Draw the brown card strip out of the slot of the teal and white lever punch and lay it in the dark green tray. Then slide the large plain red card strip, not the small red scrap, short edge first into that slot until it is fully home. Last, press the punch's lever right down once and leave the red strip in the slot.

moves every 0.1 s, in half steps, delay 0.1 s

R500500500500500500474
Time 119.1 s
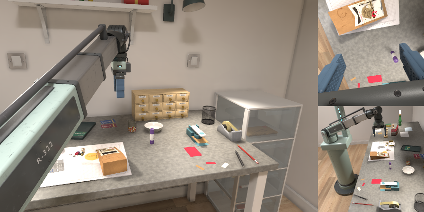C517 R462556471500600499473501596094e459507447

R506504501500498500500
R515508506500492500500
R534516514500484500500
R555526521500474500500
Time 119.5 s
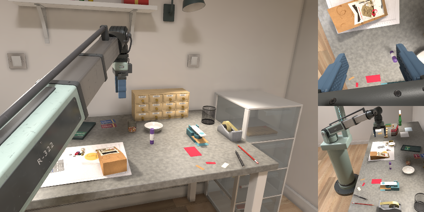C517 R464557471500600499469501595079e460508448

R579538531500462500500
R598546538500452500500
R611552543500446500500
R616556546500444498500
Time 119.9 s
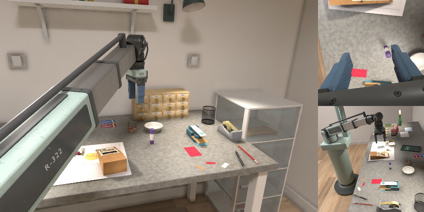C517 R482566478500600499443500582068e474514453

R620558547500442498500
R620558547500442498500
R619556545500442500500
R616556546500442500500
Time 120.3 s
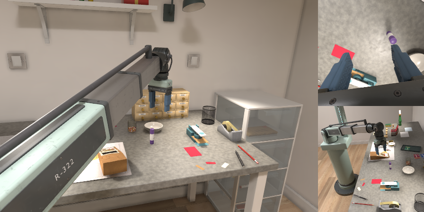C517 R507578487500600499415500553068e496524463

R618556547502442499500
R620558547502442499500
R615554544500444498500
R617556544500444498500
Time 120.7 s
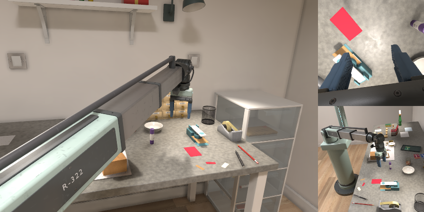C517 R534591497500600500400500509068e524537475

R602548539500450498500
R585542532500458500500
R560528525500470500500
R538518515500480500500
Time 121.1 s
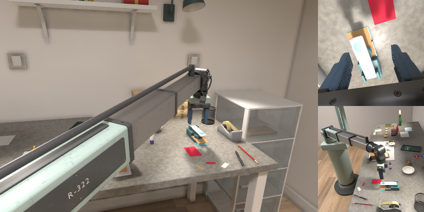C517 R553600504499600500402499479068e541544482

R521510507500490498500
hold
hold
R500498500500500500500
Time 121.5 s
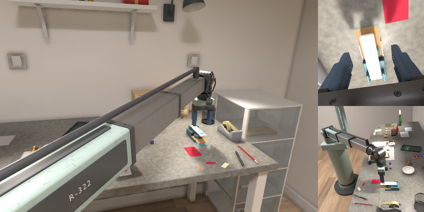C517 R555601505500600500403500474068e543546483

hold
R500504498
R501512496
R506528491
R511542486500498500500
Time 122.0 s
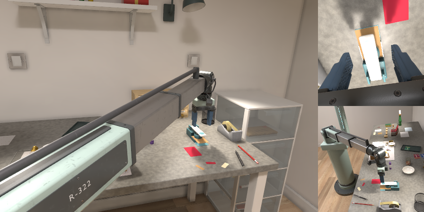C517 R555602505500600500403500474068e543547483

R512558484
R507566487500498500500
R504564493
R502554499
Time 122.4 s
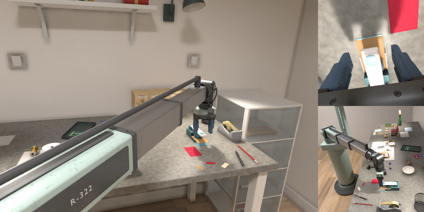C517 R557613502500600500404500473068e545556480

R502540500
R500526500
R500514500
hold
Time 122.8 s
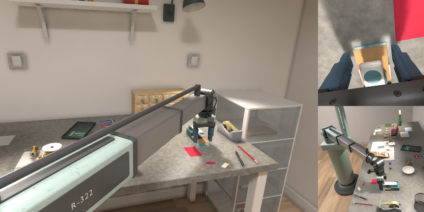C517 R558622502500600500404500473068e545564480

R500502500500500500486
hold
hold
hold
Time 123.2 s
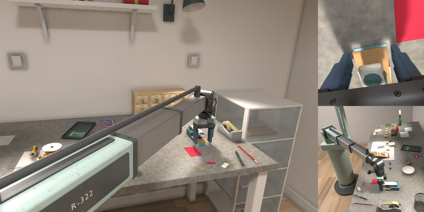C517 R558623502500600500404500473062e545565480

hold
hold
R503498488
R507498477
R512500460
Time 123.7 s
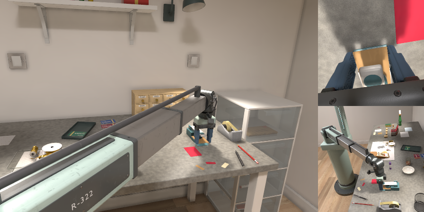C517 R558623500500600500404500473056e545565479

R516500450
R518500441
R519496437
R521474429
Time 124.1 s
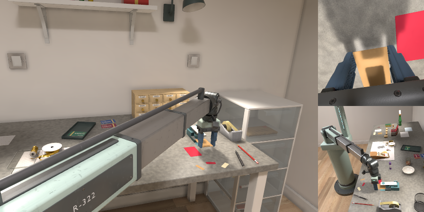C517 R561623490500600500404500473056e547565470

R519444430
R507406454
R487384485
R445402514498502500500
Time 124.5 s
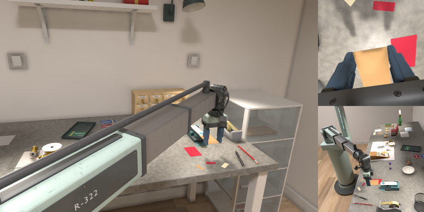C517 R564609478500600500404500473056e550555457

R404434531498506500500
R375468542500508500500
R371492541500508500500
R362500545500508500500
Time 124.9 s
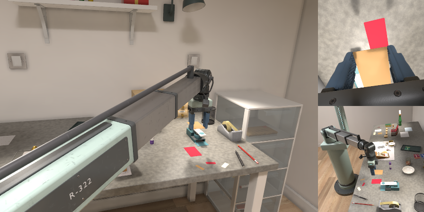C517 R544596485500600500403500477056e535542462

R364502544500508502500
R364500544501508502500
R367500542502508500500
R362500545500508500500
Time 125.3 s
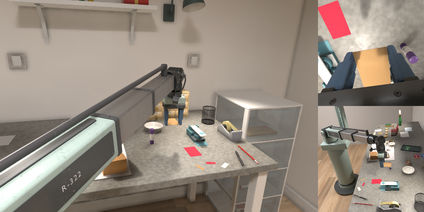C517 R516597494500600500402500482056e510542470

R369500543500506502500
R364500546500506502500
R366500544500508500500
R364500544500508500500
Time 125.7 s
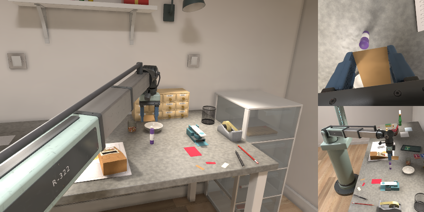C517 R488597503500600500401500487056e485542478

R367500542501508502500
R369500543501508502500
R362500545500508500500
R366500544500508500500
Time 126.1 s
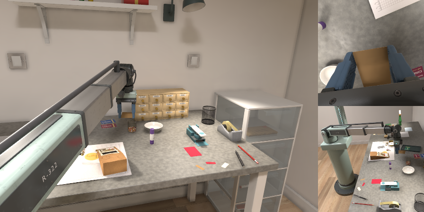C517 R461597513500600500400500493056e461542486

R364500544500506502500
R369500543500506502500
R367502542500508500500
R362506543502508500500
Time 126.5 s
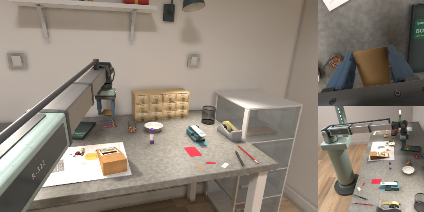C517 R433597522500600499400500498056e436542496

R366514544501508502500
R380538539500506502500
R397562535
R422576525500502500500
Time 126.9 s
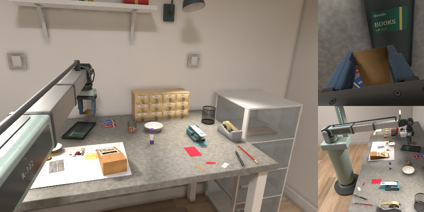C517 R407602531500600500400500503056e412545505

R449570517
R471554508
R485534505
R496516501
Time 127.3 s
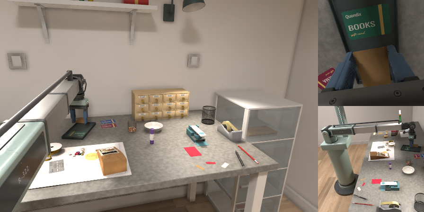C517 R397615534501600500400501504056e401557509

hold
R500500500
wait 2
R501508502
R503518505
